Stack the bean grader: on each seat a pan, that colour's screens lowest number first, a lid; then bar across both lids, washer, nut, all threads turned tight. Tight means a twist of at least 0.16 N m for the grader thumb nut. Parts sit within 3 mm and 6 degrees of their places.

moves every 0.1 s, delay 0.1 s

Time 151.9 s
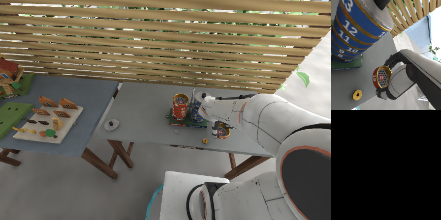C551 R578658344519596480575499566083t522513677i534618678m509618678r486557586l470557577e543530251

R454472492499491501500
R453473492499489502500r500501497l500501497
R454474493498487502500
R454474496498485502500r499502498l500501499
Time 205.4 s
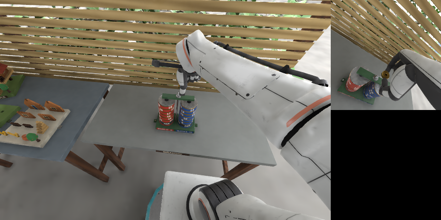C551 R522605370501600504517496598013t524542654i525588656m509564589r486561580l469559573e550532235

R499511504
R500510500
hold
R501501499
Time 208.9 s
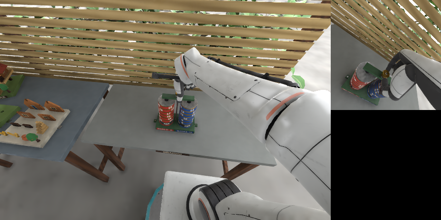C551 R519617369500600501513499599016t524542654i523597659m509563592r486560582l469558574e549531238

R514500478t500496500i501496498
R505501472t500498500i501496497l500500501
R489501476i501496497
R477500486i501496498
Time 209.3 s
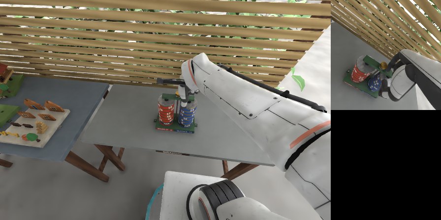C551 R523618361500600501513499599019t524538654i524595657m509563592r486560582l469558574e550534230

R471501502l501500500
R473503516
R485504525i499503502
R498503527i499504503
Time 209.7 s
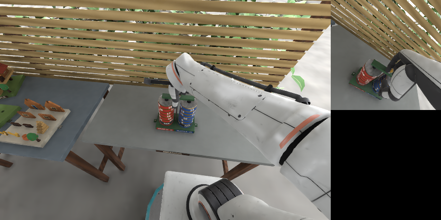C551 R512617363501600501513499599016t524538654i525589654m509563592r486560582l469558575e553533233

R513501518i499505503
R523498506m500500501r500500501
R528499495i499502500m500500502r500499502l500499502
R527501488
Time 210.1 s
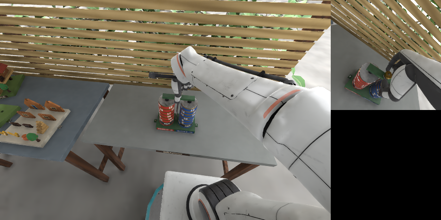C551 R518617369500600500512500599021t524538654i524598658m509563593r486560582l469558575e549531239

R517501479i500495498
R506501473i501494498l501500500
R489500477500500500500i501494498
R476500486i501495498
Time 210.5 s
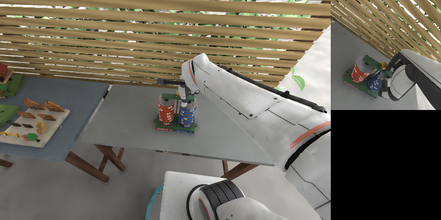C551 R523618361500600501513500599020t524538654i524595656m509563594r486559584l469557576e550534230

R470500502
R472503516i500500501
R485504525i499503502
R498503527i499504503
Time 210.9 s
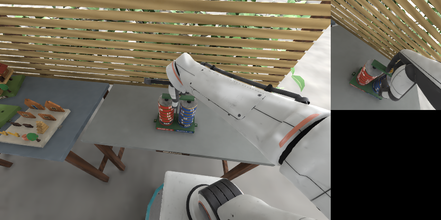C551 R512617363500600501513499599017t524538654i525590654m509563594r486559584l469557576e553533233

R513500518i499504502
R524498505
R528499495
R526501488
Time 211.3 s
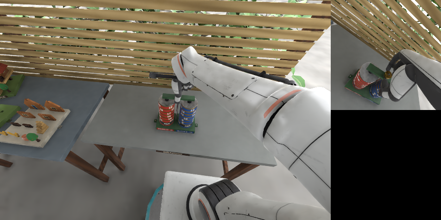C551 R518617369500600500512500599021t524538654i524599658m509563594r486559584l469557576e549531239

R517501479i501494498
R506501473i501493497
R490500476i501493497
R476500486i501495498
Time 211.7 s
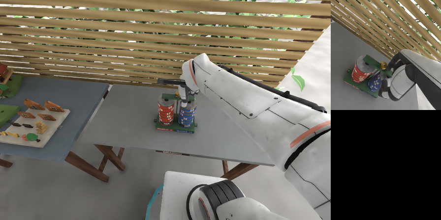C551 R523618361499600500513500599019t524538654i524594656m509563594r486559584l469557576e550534230

R471500502
R473503516i500501501
R485504526
R498503528i499505503
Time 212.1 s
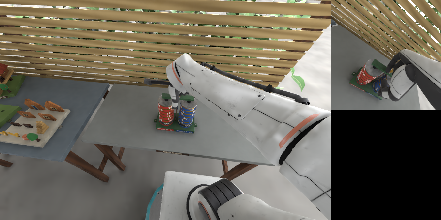C551 R512617363500600501513499599016t524538654i525589654m509563594r486559584l469557576e553533233

R513500518i499505503
R524498505i499503501m500499504r500499503l500500502
R528498495m500499505
R526500490l500500502
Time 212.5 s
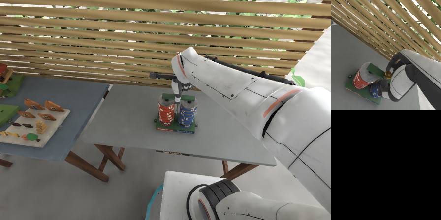C551 R518618369500600500512500599021t524538654i524599658m509562596r486558586l469557577e549531239

R515500491i500494498r500500502l501499502
R505500496i501494498
Ri501494498
Ri501494498
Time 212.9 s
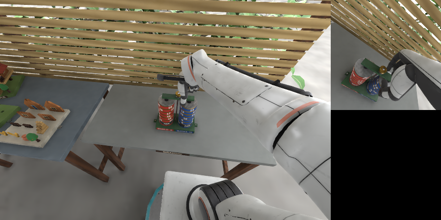C551 R523618367500600500513500599020t524538654i524597657m509562599r486558588l470556580e548532235

hold
Ri501495498
R500499499
Ri501495498
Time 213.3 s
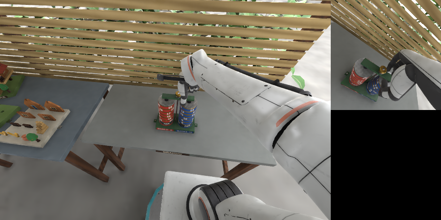C551 R523618367500600500513500599019t524538654i524595656m509562599r486558588l470556580e548532235

R500499498
R501499489
R501500477
R491500476
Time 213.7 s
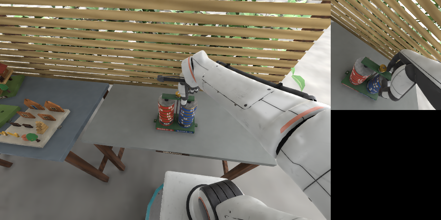C551 R523618364500600500513500599018t524538654i524594656m509562599r486558588l470556580e549532233

R478500484
R472500499i500499500
R473503513i499501502
R482504524i499505503
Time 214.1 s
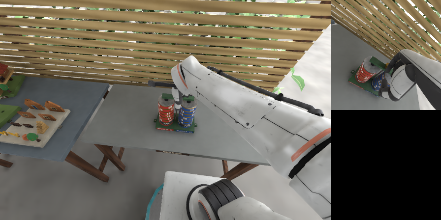C551 R515617360500600502514498599015t524538654i525588654m509562599r486558588l470556580e553534230

R495503529i499506503
R511501520i499506503
R523499508t500500501i499503501m500500502r500500502l500500501
R527498497m500500503l500500502
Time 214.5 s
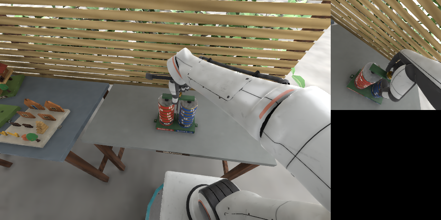C551 R515618369500600499512501599019t524538654i525595657m509562599r486558588l470556580e549531240

R527500490i500498498r500499502
R518501481i501495498
R508501473i501494498
R493500475i501494498
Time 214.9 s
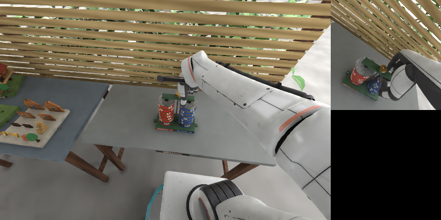C551 R523618364499600500513500599020t524538655i523598657m509562602r486557591l469556582e549532233

R478500483i501494498
R472500499
R470502513
R480505524i499504502
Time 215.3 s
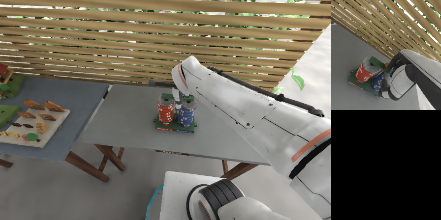C551 R515617360499600502514498599015t524538655i525588654m509562602r486557591l469556582e553534230

R494504529i499504502m500500501r500500501l501499501
R511501521i499505502
R522499508
R520499505m500500501r499500501l500500501
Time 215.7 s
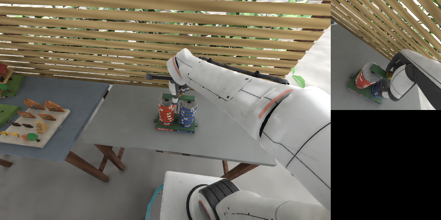C551 R515618369500600499512501599018t524538655i524595657m509562603r486557591l470555582e549531240

R514503507
R506503506
hold
R501499500m500500501r500500501
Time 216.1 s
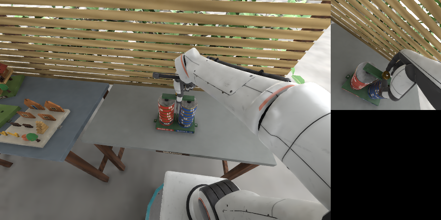C551 R519619371500600500512501599019t524538655i524595656m509562603r486557592l470556583e547531241

Rt500501500m500500502l501500501
Rt500503500i500498500r500500501
R501500499500503500500t501505500i501495500r500500501
R501500499500507500500
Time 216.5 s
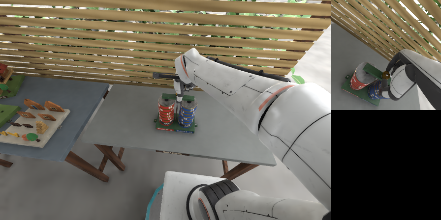C551 R519619372500600500513500599016t524540655i524594656m509561605r486557593l470556584e548531241

R500500499500511500500t500498500i501495500
R500499500500514500500t500500499i500498499
R500499500500517500500t501508496i501492496m500500497r500501497l500500498
R501500499500520500500t502516494i503485493m500500495r500500496l501500496
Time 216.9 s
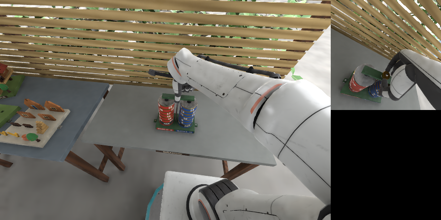C551 R519619371499600500531500595014t524540655i525591657m509561605r486557594l470556584e548531243

R500499499500520499500t502518493i503483492r500500496
R500499499499521499500t503519493i503483492m500500495r500500496l501501496
R500499499499520500500m500500496r500500496l501501496
R500499499500520500500m500500496r500501496
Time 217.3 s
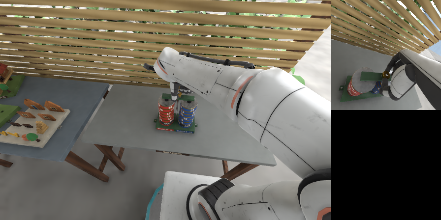C551 R519620371500600500559500581010t523543654i526588655m509562599r486557588l470556579e547530249

R500499499500520500500m500500496r500501496l500501497
R500499499499521500500m500500496r500501496l500501497
R500499499499521500500m500500496r500501496l500501497
R501499500499520500500m500501496r500501497l500501497
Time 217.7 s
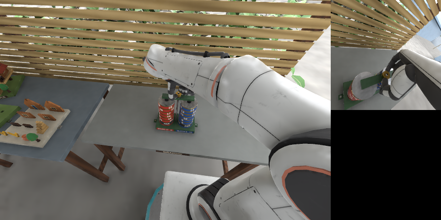C551 R519619371500600501581500559010t523543654i526588655m509562593r486558583l470558575e543529256

R501499500499520500500
R500499499499521500500m500502498r499502498l500501498
R500499499499520500500
R500500500499520500500
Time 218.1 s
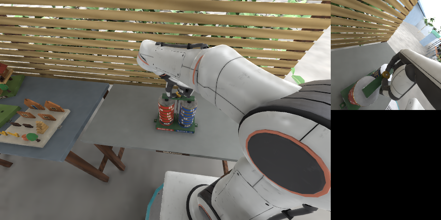C551 R519619371500600501595500531011t523543654i526588656m509563590r486559580l469559572e538530265

R500499500499521500500r500502499
R501499499499521500500
R501499499499520500500
R501499500499520500500
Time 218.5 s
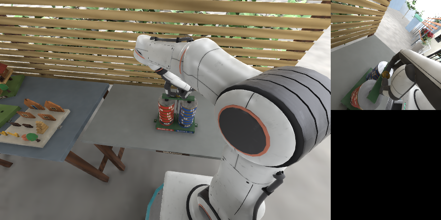C551 R518619370500600501600500500011t523543654i526588656m509564589r486561579l469559572e533532274

R501499500499520501500
R501499499500521501500
R501499499500521500500
R501499500499521500500
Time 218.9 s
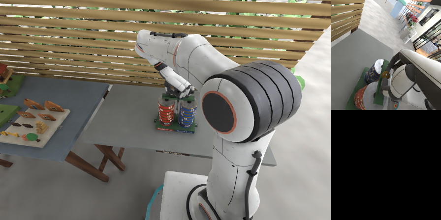C551 R518619370500600501595500469011t523543654i526588655m509564589r486561579l469559572e530535283

R501499500499520501500
R501499499500520501500
R501499499500520501500
R501499500500520501500
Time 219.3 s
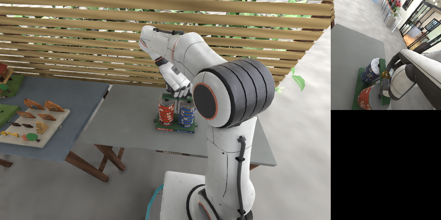C551 R518619370501600501581500441011t523543654i526588655m509564589r486561579l469559572e528538291

R501499500500520501500
R500499499499521501500
R500499499499521501500t506517493i502484494m500500499
R501499499500520500500t506513495i501488496l500501500
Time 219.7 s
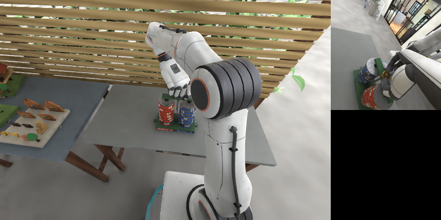C551 R518620371500600500559500419011t522544654i526588655m509564589r486561579l469559572e528541297

R501499499500520500500t506515494i501486495
R500499499500520501500t506517492i502485493
R501499500500516501500t506518492i503484492
R501499500500511501500
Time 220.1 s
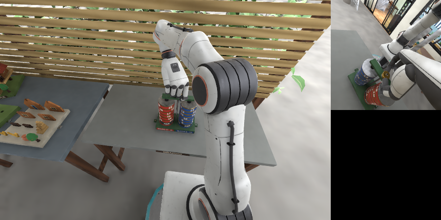C551 R517620371501600500532500405011t522544654i525588656m509564589r486561579l468560572e530543301

R501499498500497500500
hold
hold
hold
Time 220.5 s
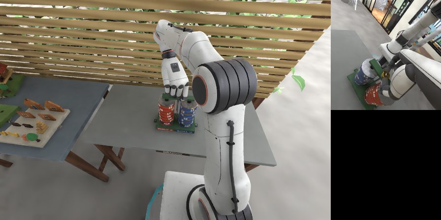C551 R517620371501600499533499406011t524544654i525588656m509564589r486561579l468560572e530544302

hold
R501499499501504500500
R500499499501507500500
R500499499500508501500
R500499499500508501500
